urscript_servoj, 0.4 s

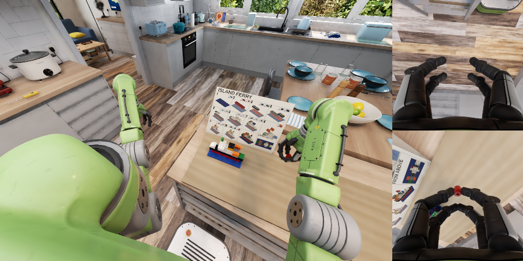R joints -3 8 92 17 111 158 -108, 554 -177 168, 0 0 -100, -75 -66 0, 9, tips 18 -12 145, 18 13 145, -18 5 145, -18 -5 145. L joints 46 2 93 20 66 -154 22, 405 529 146, 0 0 -100, -100 -4 0, 43, tips 18 30 146, 18 -29 146, -18 -30 146, -18 30 147. Torso joints 712. Base. Camera 103 38 677, 59 31 -75, 46 -89 0
servoj([-0.0440, 0.1389, 1.6048, 0.2908, 1.9361, 2.7594, -1.8798]) # right
rq_move(237) # right
set_thumb([0.018, -0.012, 0.145]) # right
set_index([0.018, 0.013, 0.145]) # right
set_middle([-0.018, 0.005, 0.145]) # right
set_ring([-0.018, -0.005, 0.145]) # right
servoj([0.7983, 0.0404, 1.6233, 0.3461, 1.1444, -2.6919, 0.3886]) # left
rq_move(168) # left
set_thumb([0.018, 0.030, 0.146]) # left
set_index([0.018, -0.029, 0.146]) # left
set_middle([-0.018, -0.030, 0.146]) # left
set_ring([-0.018, 0.030, 0.147]) # left
set_torso([0.712])
set_base([0.000, 0.000, 0.0000])

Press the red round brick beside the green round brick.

servoj([-0.2149, 0.1407, 1.5925, 0.3099, 1.9031, 2.7975, -1.7699]) # right
rq_move(255) # right
set_thumb([0.018, 0.013, 0.131]) # right
set_index([0.018, -0.023, 0.123]) # right
set_middle([-0.018, -0.029, 0.121]) # right
set_ring([-0.018, 0.029, 0.121]) # right
rq_move(167) # left
set_index([0.018, -0.030, 0.146]) # left
set_middle([-0.018, -0.029, 0.146]) # left
set_ring([-0.018, 0.030, 0.146]) # left
set_base([0.000, 0.000, 0.0002])
